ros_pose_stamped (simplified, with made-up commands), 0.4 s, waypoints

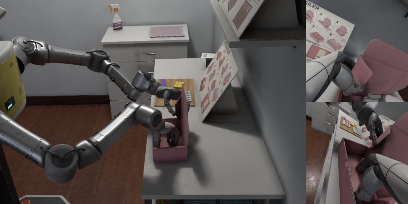R 732 -32 818, 1 1 -100, 53 85 1, 75, tips 11 6 134, 25 96 135, 6 97 135, -11 97 131. L 799 77 920, 30 -81 -50, -94 -35 -1, 34, tips 14 -23 134, 24 -73 135, 7 -74 135, -12 -74 132. Base. Camera 786 -1175 1659, -7 87 -48, 100 5 -5
right_pose: {position: {x: 0.7320, y: -0.0322, z: 0.8181}, orientation: {x: 0.275, y: 0.962, z: 0.006, w: 0.005}}
right_gripper: {position: 0.0745}
right_thumb: {thumb_x: 0.0112, thumb_y: 0.0056, thumb_z: 0.1336}
right_index: {index_x: 0.0248, index_y: 0.0960, index_z: 0.1352}
right_middle: {middle_x: 0.0064, middle_y: 0.0966, middle_z: 0.1353}
right_ring: {ring_x: -0.0110, ring_y: 0.0969, ring_z: 0.1315}
left_pose: {position: {x: 0.7987, y: 0.0774, z: 0.9199}, orientation: {x: 0.710, y: -0.496, z: 0.412, w: 0.283}}
left_gripper: {position: 0.0340}
left_thumb: {thumb_x: 0.0141, thumb_y: -0.0233, thumb_z: 0.1341}
left_index: {index_x: 0.0244, index_y: -0.0733, index_z: 0.1354}
left_middle: {middle_x: 0.0069, middle_y: -0.0736, middle_z: 0.1351}
left_ring: {ring_x: -0.0118, ring_y: -0.0745, ring_z: 0.1317}
base: {forward: 0.0000, left: 0.0000, turn_left: 0.000}

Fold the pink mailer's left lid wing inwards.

right_pose: {position: {x: 0.7311, y: -0.0330, z: 0.8066}, orientation: {x: 0.275, y: 0.962, z: 0.002, w: -0.001}}
right_gripper: {position: 0.0747}
right_thumb: {thumb_x: 0.0112, thumb_y: 0.0075, thumb_z: 0.1338}
right_middle: {middle_x: 0.0064, middle_y: 0.0996, middle_z: 0.1364}
right_ring: {ring_x: -0.0110, ring_y: 0.0971, ring_z: 0.1315}
left_pose: {position: {x: 0.7938, y: 0.1066, z: 0.9183}, orientation: {x: 0.649, y: -0.576, z: 0.372, w: 0.329}}
left_gripper: {position: 0.0283}
left_thumb: {thumb_x: 0.0154, thumb_y: -0.0295, thumb_z: 0.1341}
left_index: {index_x: 0.0244, index_y: -0.0736, index_z: 0.1356}
left_middle: {middle_x: 0.0069, middle_y: -0.0738, middle_z: 0.1352}
left_ring: {ring_x: -0.0118, ring_y: -0.0744, ring_z: 0.1318}
